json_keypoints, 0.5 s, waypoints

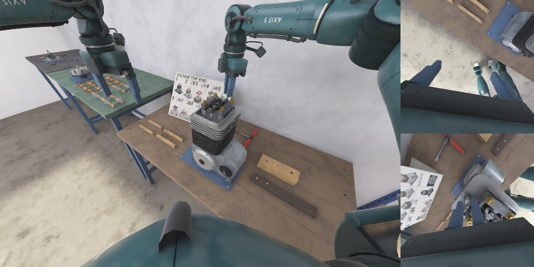R 572 -176 352, -1 0 -100, -99 -11 1, 18. L 525 183 386, 0 0 -100, -46 -89 0, 110. Base. Head -7 43. Camera 111 -11 582, 73 -9 -68, -13 -99 0
{"right": {"points": [573.5, -176.2, 472.2, 590.7, -173.4, 352.0, 553.3, -177.8, 352.5]}, "left": {"points": [524.2, 183.0, 506.0, 494.9, 125.1, 385.9, 554.6, 240.7, 386.1]}, "base": [0.0, 0.0, 0.000], "head": [-0.127, 0.749]}

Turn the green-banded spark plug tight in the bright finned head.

{"right": {"points": [573.4, -174.4, 472.4, 576.7, -156.1, 352.4, 566.7, -192.4, 352.5]}, "left": {"points": [524.4, 183.1, 506.0, 494.9, 125.2, 386.0, 554.7, 240.7, 386.1]}, "base": [0.1, 0.1, 0.000], "head": [-0.124, 0.749]}
